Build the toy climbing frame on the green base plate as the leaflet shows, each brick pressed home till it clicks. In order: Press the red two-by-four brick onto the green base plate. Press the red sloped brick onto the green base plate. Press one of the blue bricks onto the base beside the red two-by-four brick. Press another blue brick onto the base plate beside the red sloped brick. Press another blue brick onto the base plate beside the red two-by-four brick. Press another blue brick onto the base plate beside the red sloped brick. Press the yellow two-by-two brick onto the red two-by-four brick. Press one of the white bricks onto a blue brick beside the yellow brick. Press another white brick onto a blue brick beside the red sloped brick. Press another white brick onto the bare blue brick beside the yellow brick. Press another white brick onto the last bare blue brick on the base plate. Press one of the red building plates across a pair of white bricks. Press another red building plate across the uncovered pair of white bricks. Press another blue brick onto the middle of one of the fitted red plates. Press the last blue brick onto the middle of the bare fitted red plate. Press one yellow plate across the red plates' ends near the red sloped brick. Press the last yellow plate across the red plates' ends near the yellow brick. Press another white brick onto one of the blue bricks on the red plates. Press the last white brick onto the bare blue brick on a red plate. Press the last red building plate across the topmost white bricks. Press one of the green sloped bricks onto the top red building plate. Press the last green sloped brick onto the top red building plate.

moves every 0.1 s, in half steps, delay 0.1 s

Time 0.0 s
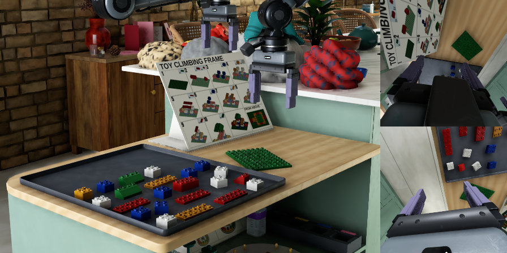C514 R549584633500600500426500567094e578490570 L521562738500600500574500433094e447523689

hold
B501503500
B505511500
B511521499
B516532499
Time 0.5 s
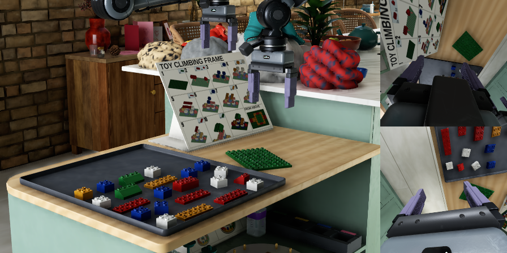C514 R548584635500600500426500567094e577490571 L520562741500600500574500433094e446523691

B520541499
B523548499
B526552499
B527555498
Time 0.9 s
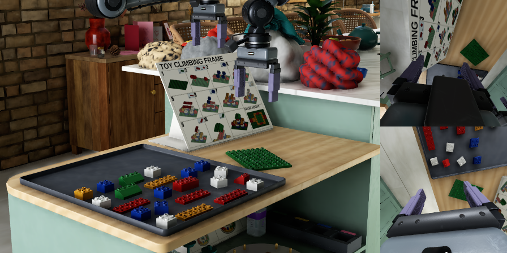C514 R538584658500600500426500567094e567490595 L511562764500600500574500433094e437523715

B528556498
B528556498
B526553499
B523548499
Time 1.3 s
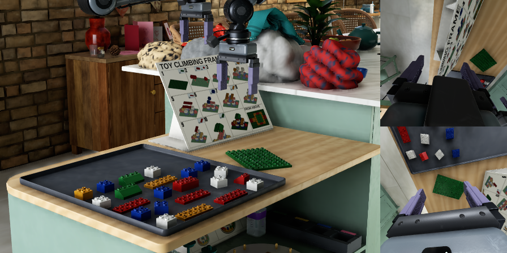C514 R528584684500600500426500568094e557490620 L502562790500600500574500433094e427523741

B520541499
B517533499
B512524499
B506513499
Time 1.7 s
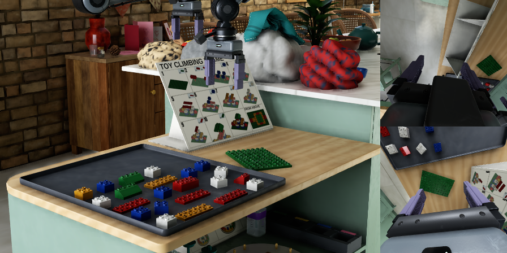C514 R522584700500600500427500568094e550490636 L496562806500600500574500432094e421523757

hold
hold
hold
hold
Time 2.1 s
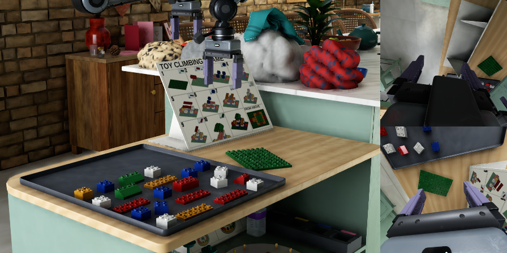C514 R522584700500600500427500568094e550490637 L496562806500600500573500432094e421523758

hold
hold
R495510487500500500460
R488520471500500500460
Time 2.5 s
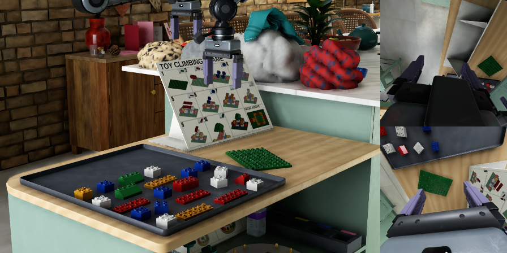C514 R522584700500600500427500568094e550490637 L496562806500600500573500432094e421523758

R477534448500500500460
R469546428500502500500
R464552418500502500461
R464552413
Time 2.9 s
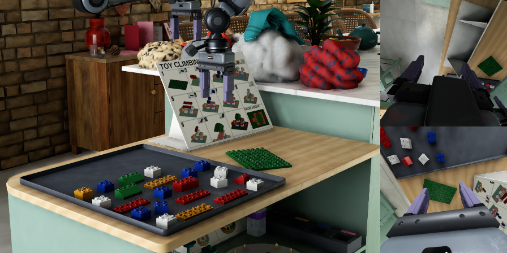C514 R515594685500600499427500569059e546491625 L496562806500600500573500432094e421523758

R464552413
R464552413502502501500
R463552415e485490458
R463552415e484496467
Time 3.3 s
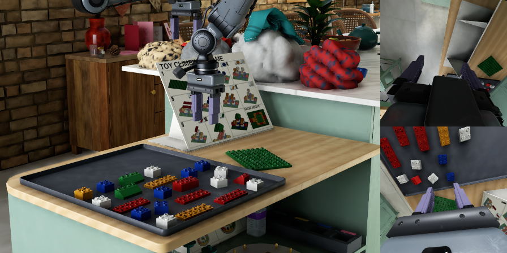C514 R507606665500600499428500569048e542489614 L496562806500600500573500432094e421524758

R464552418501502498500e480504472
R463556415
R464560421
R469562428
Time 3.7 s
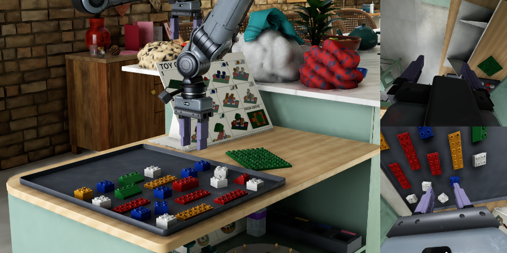C514 R499619646500600500428500570048e537491609 L496562806500600500573500432094e421524758

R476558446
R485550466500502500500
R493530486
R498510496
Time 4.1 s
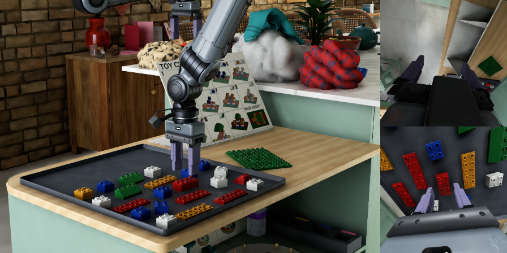C514 R495630638500600500429500570048e533497609 L496562806500600500573500432094e421524758

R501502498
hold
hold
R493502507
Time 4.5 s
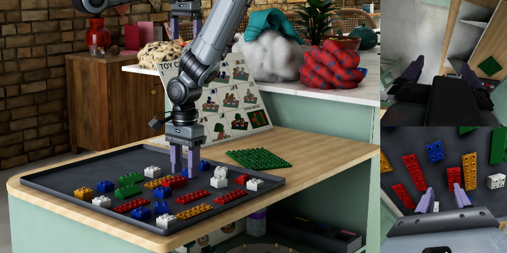C514 R495630638500600500429500570048e532498609 L496562806500600500573500432094e421524758

R486506510502502501500
R484520509502504501500
R489534505500504500500
R495530504e490522518
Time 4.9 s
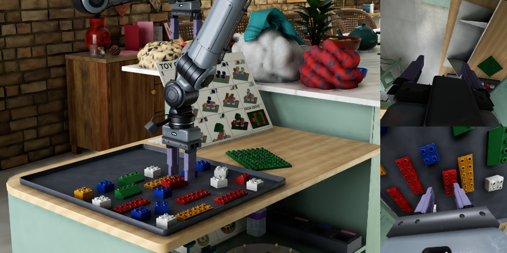C514 R492634639500600500430499572047e530501611 L496562806500600500574500432094e421524758

R499524502
R498526503
hold
hold
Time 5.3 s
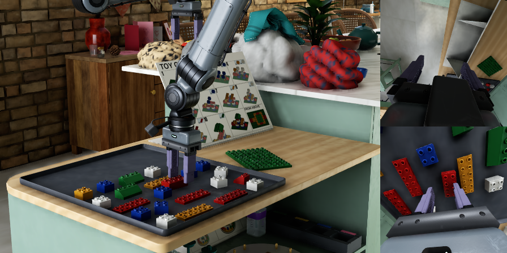C514 R492634639498600502430497572048e531501611 L496562806500600500573500432094e421523758

hold
R498514503
R498502503
R498490503
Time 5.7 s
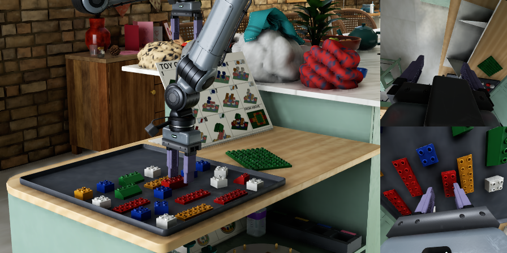C514 R492633639498600501430498572048e531501611 L496562806500600500573500432094e421524758

R499482502
R501486498
hold
hold
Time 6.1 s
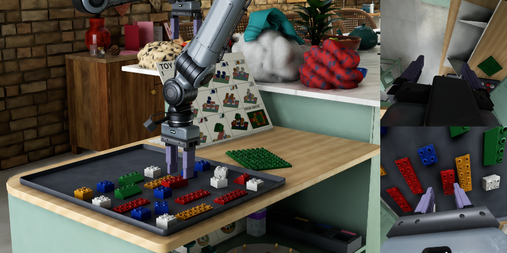C514 R492631640500600500431499572048e531500610 L496562806500600500573500432094e421524758

R501500498
R501500498
hold
hold
R492500504500502500500
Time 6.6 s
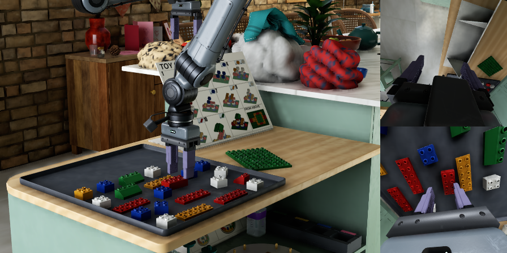C514 R492631640500600500431500572048e531500610 L496562806500600500573500432094e421523758

R484504506500504500500
R481516507500504500500
R486526507500504500500
R491524506
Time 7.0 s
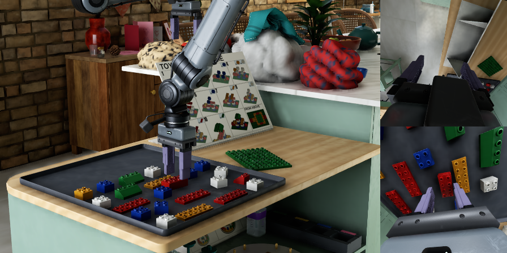C514 R489633641500600500432500574048e529503612 L496562806500600500573500432094e421523758

R496516502
R501508498
hold
hold
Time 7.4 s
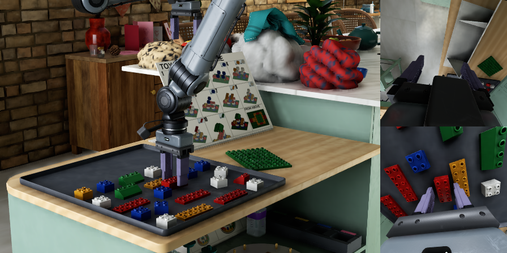C514 R489636641500600500433500574048e528505612 L496562806500600500573500432094e421523758

hold
R500500500500500500472
hold
hold
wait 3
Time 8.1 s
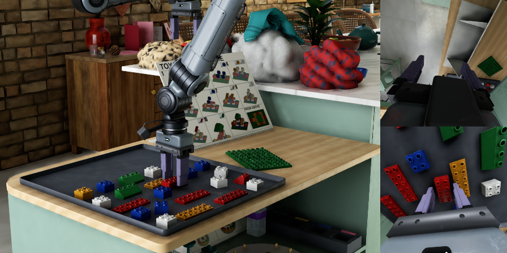C514 R488636641500600500433500574039e528505612 L496562806500600500573500432094e421523758

hold
hold
R500492500
R500476500
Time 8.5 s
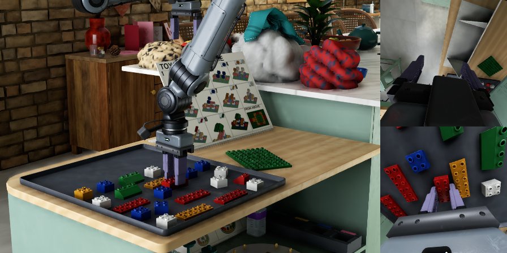C514 R488636641500600500433500574031e528504612 L496562806500600500573500432094e421523758

R513464509500494500500
R536462525500482500500e531470504
R555472540500472500500e536474515
R566484549500466500500e532482521
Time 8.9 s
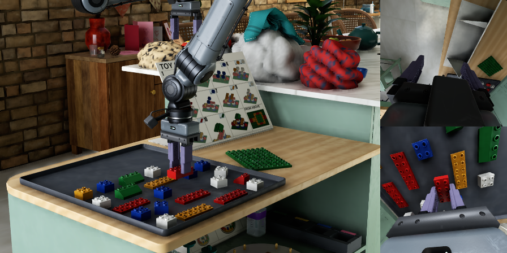C514 R496628646500600500424500565031e534498612 L496562806500600500573500432094e421523758

R569492551500464500500
R572496554500464500500
R574498552500464500500
R571500552500464500500
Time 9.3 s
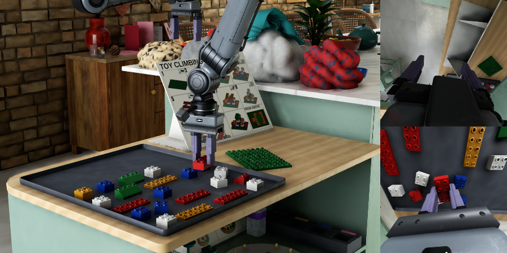C514 R511627658500600500409500541031e539496618 L496562806500600500573500432094e421524758

R571500552500464500500
R571500552498464499500e521498543
R572502551498462499500
R572502554500462500500
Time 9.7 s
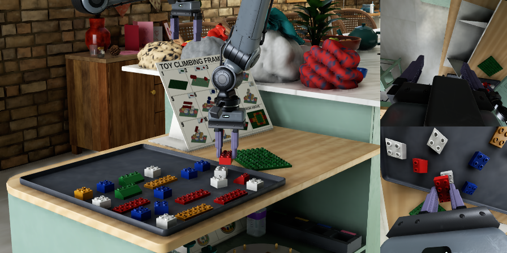C514 R527627670500600500401500514031e544496627 L496562806500600500573500432094e421524758

R572504551500464500500
R572506551500464500500
R569506551500464500500
R567508550500466500500e509504559
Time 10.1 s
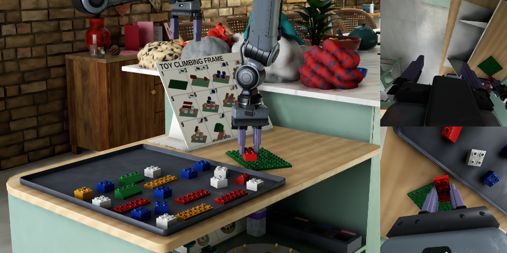C514 R541628680500600500401500489031e545497634 L496562806500600500573500432094e421524758

R559514542500470500500e504506558
R542518531500478500500
R522518515500488500500
R508512506
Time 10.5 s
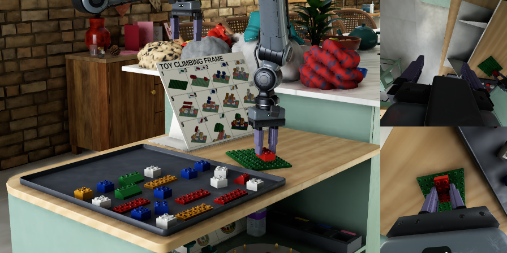C514 R553631688499600500405499469031e546498646 L496562806500600500573500432094e421524758

R503506499
hold
hold
hold
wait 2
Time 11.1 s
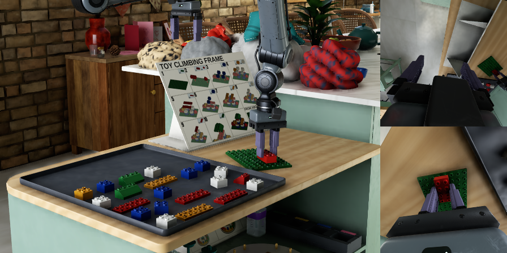C514 R553633688499600500405500468031e545500648 L496562806500600500573500432094e421524758

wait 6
R501508498499498497500
R502514497
R499512497
R498508499
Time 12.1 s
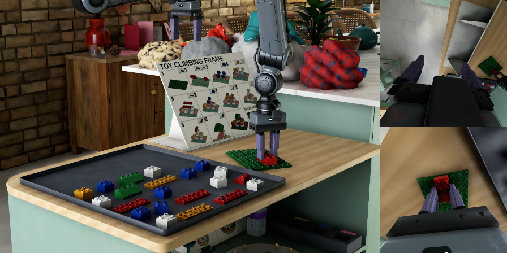C514 R553635688501600500405501467031e544501649 L496562806500600500573500432094e421524758

R498510499
R498518499
R497524498
R497528498
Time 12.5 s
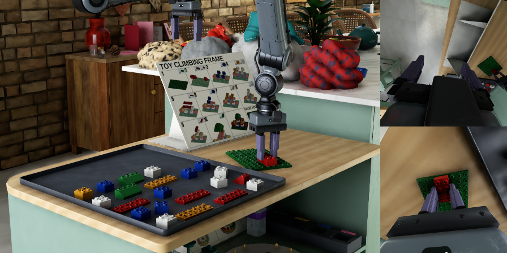C514 R553635688500600500405500467031e544501650 L496562806500600500573500432094e421523758

R497530498
R497526498
R498516499
R498510499
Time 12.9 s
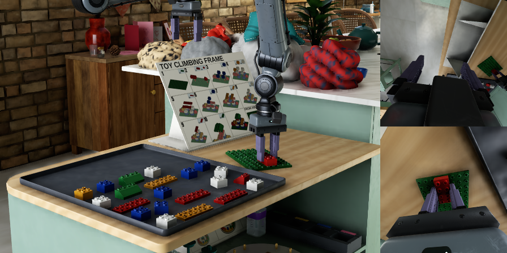C514 R553635688500600500405500467031e544502650 L496562806500600500573500432094e421524758

R500508500
hold
hold
hold
R498498499
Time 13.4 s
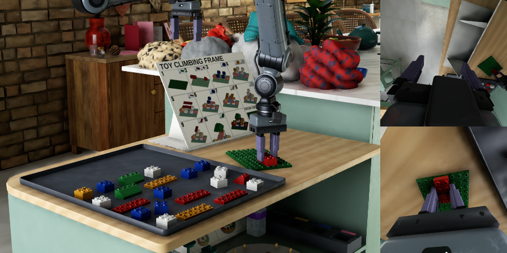C514 R554635688500600500405500467031e544502650 L496562806500600500574500432094e421524758

R498490499
R500492500
R503500499
hold
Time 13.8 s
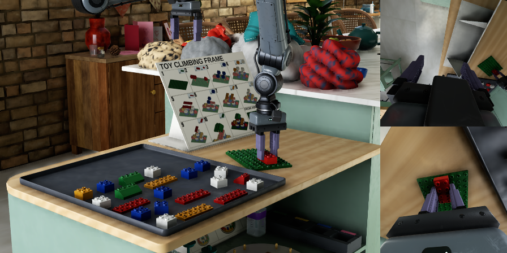C514 R554634688501600500405501467031e544501649 L496562806500600500573500432094e421524758

hold
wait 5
R500502500
R500504500499502502500
R500506500
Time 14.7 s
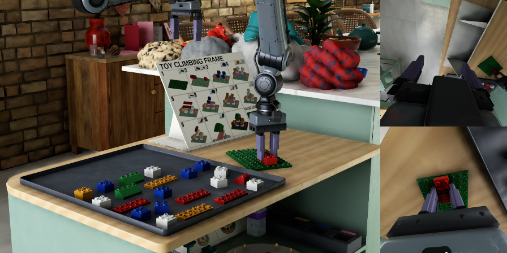C514 R553635688500600500405500468031e544502649 L496562806500600500573500432094e421524758

R500508500
R498510499
R498514499
R496520499
